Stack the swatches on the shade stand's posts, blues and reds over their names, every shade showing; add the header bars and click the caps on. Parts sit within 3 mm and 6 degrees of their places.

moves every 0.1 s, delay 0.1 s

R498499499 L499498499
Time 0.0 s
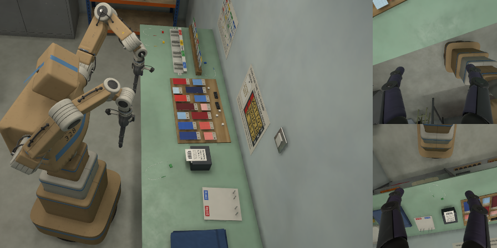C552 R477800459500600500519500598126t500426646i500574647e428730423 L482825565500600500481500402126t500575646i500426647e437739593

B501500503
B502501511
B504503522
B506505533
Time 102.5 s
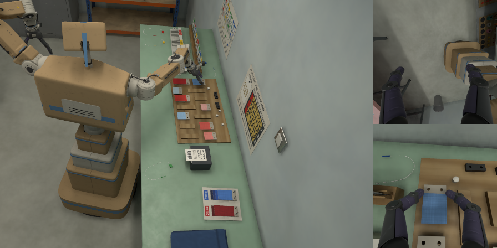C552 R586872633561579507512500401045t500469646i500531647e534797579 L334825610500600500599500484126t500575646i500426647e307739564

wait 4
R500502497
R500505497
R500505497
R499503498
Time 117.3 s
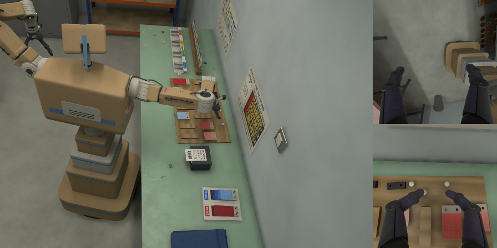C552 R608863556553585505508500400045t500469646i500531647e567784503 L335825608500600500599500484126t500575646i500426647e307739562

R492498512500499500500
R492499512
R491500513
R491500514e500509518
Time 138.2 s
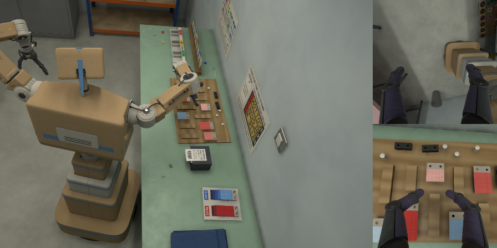C552 R573863578550586505511500401045t500469646i500531647e550779527 L338825568500600500599500484126t500575646i500426647e310740522

R468510533500499500500
R475515523
R483516513501499500500
R490514505
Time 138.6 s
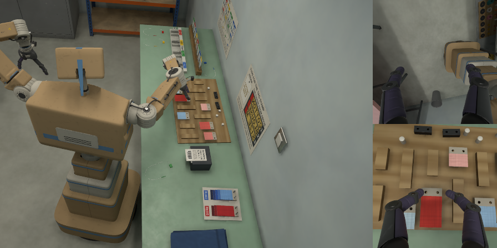C552 R561869592550587505511499401045t500469646i500531647e533785540 L338825568500600500599500484126t500575646i500426647e310740522

R496509500
R499503498
hold
hold
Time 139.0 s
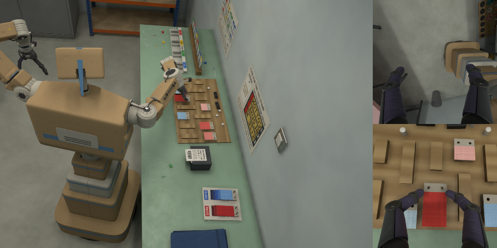C552 R559872593550586506512500401045t500469646i500531647e529788541 L338825568500600500599500484126t500575646i500426647e310740522

hold
hold
hold
R502499497
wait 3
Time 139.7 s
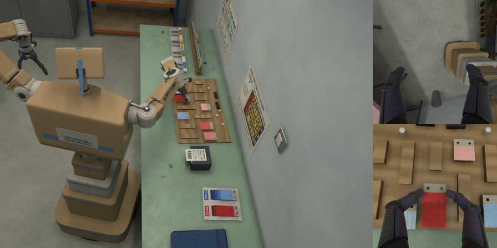C552 R559872592550586506512500401045t500469646i500531647e530788541 L338825568500600500599500484126t500575646i500426647e310740522

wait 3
R500502498
R500505498
R500505498
R500503498
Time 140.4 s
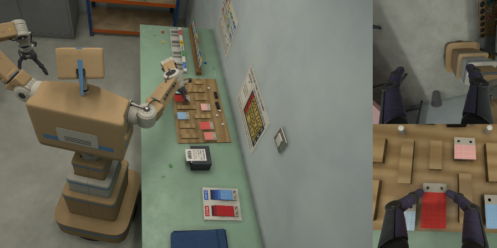C552 R559874592550586506512500401045t500469646i500531647e530789541 L338825568500600500599500484126t500575646i500426647e310740522

R500501498
R500500499
hold
hold
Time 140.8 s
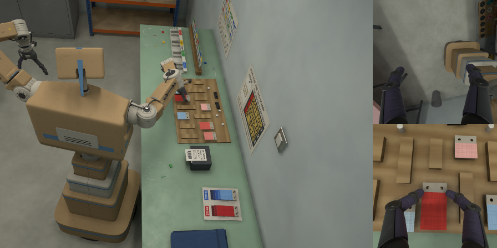C552 R559875592550586506512500401045t500469646i500531647e530790541 L338825568500600500599500484126t500575646i500426647e310740522

Rt500506500i500495500
Rt500510500
Rt500505500i500495500
Rt500505500i500495500
Rt500505498i500490497
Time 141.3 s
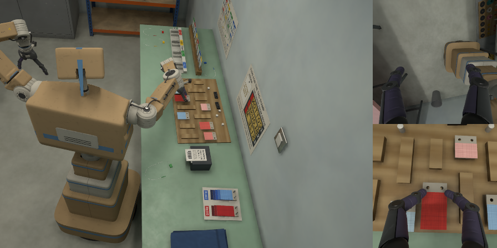C552 R559875592550586506512500401037t500474646i500528647e529790541 L338825568500600500599500484126t500575646i500426647e310740522

Rt500516494i500475491
Rt500526489i500462483
Rt500529487i500459480
R501498498t500523491i500467486
R503491498t500516495i500476492
R506483497t500514496i500479494
R514478491
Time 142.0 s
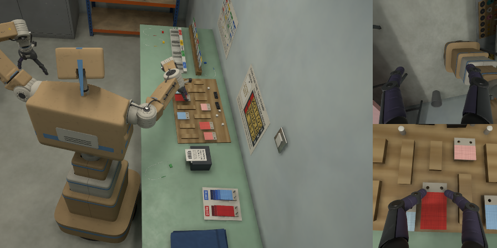C552 R560873592550586506512500401037t500474646i500528647e530789541 L338825568500600500599500484126t500575646i500426647e310740522

R523476484i500479493
R532480475500501500500
R537486467
R539492463
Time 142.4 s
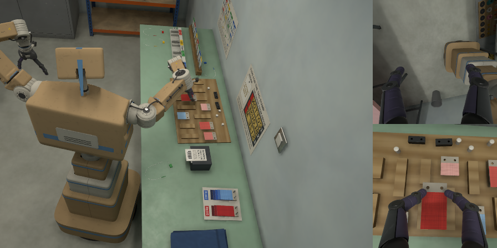C552 R570864584550586506511500401037t500474646i500528647e541782535 L338825568500600500599500484126t500575646i500426647e310740522

R539497462
R539499460500501500500
R538498460
R538498459499501500500
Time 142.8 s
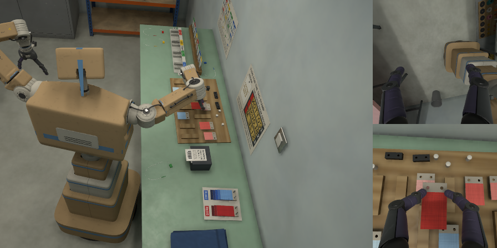C552 R586863567550586506511501401037t500474646i500528647e557779519 L338825568500600500599500484126t500575646i500426647e310740522

R536499461499501500500
R536499459
R535499458500501500500
R533498458
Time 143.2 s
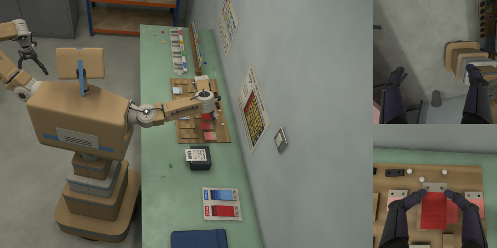C552 R602863549550587505510500400037t500474646i500528647e567780500 L339825568500600500599500484126t500575646i500426647e310740522

R532498457
R531498456500501499500
R530499454
R527498454500501500500t500515495i500477492
